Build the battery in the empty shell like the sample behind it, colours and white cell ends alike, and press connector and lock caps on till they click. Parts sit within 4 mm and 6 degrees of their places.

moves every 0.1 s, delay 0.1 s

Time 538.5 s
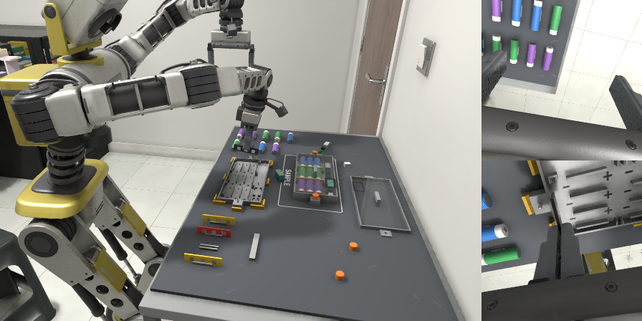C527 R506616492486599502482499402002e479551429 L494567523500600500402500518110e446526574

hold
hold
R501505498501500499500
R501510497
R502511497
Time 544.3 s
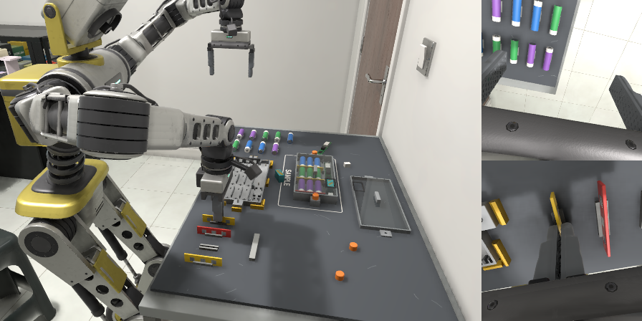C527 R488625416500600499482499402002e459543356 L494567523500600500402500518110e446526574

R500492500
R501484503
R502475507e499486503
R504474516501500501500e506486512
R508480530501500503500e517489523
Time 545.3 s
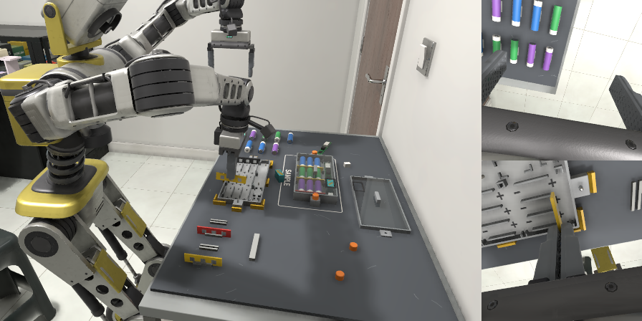C527 R497611447492600501482499402002e474537382 L494567523500600500402500518110e446526574

R515501555502500503500e517510551
R513505551502499503500e512511548
R511509543501500502500e508513543
R508511530501500501500
R505512515
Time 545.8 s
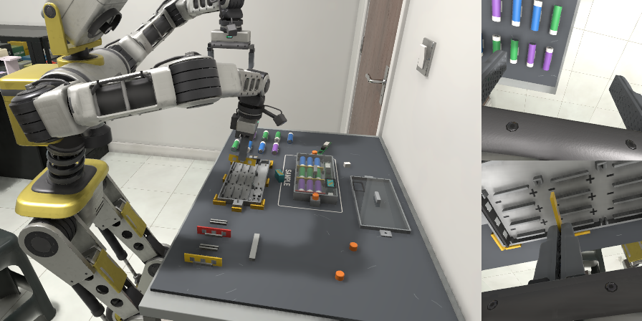C527 R503614472486599502482500402002e481543407 L494567523500600500402500518110e446526574

R503509505
R501504501500500500500
R500501499
R500500499
hold
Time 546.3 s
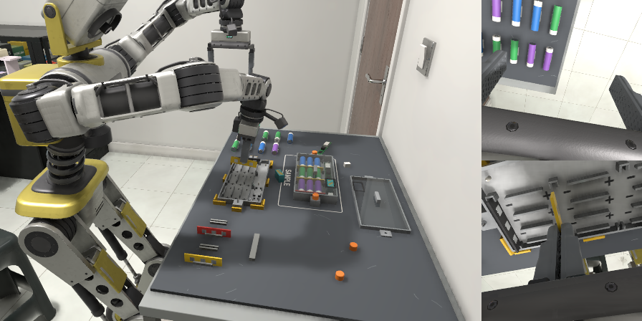C527 R504616473486599503482500402002e481545409 L494567523500600500402500518110e446526574

R500503500
R499508499499500500500
R500511499
R501510499
R502508499500501499500
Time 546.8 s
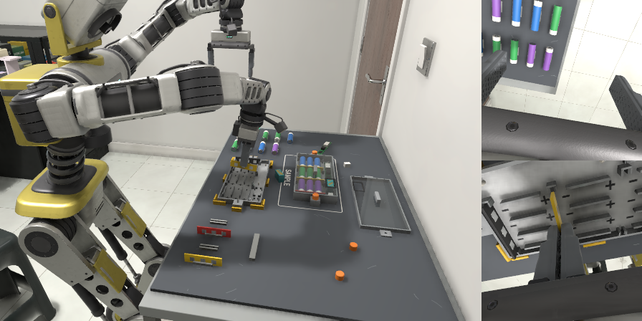C527 R504620473486599502482500402002e481547409 L494567523500600500402500518110e446526574

R503505499
R502504499499500497500
R501504500498500493500
R500505500498500491500
R500505500499500492500
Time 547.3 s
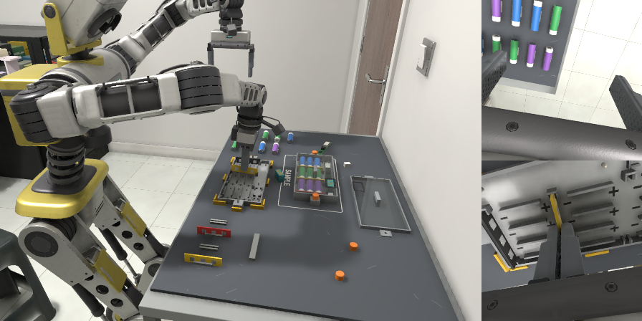C527 R504623473495600500482499402002e481546409 L494567523500600500402500518110e446526574

R499504500500500495500
R499501500500500498500
hold
R500500500
hold
R500500500500500500513
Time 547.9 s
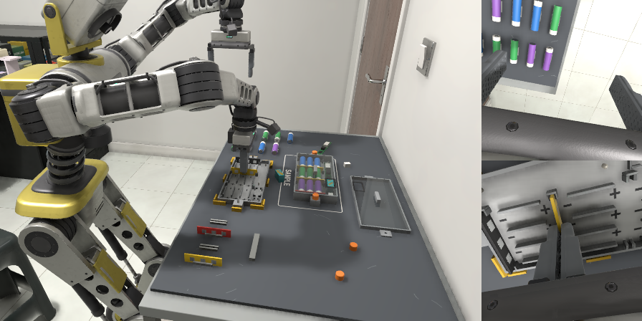C527 R504624473500600500482500402002e481545409 L494567523500600500402500518110e446526574

hold
hold
hold
R500497500
R500491500
R499482497 L501503500500500500460
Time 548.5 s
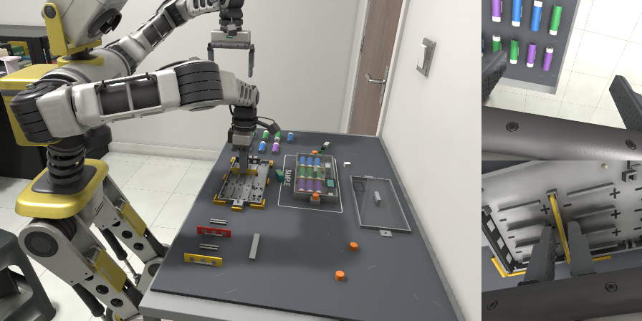C527 R504623473500600500482500402015e481544409 L494567523500600500402500518110e446526574

R498473492 L502509499500500500460
R495473480 L506519498500500500460
R491482464e492481464 L510530496500500500462
R488489451500500500515 L514540494
R486492444 L517549493e515512495
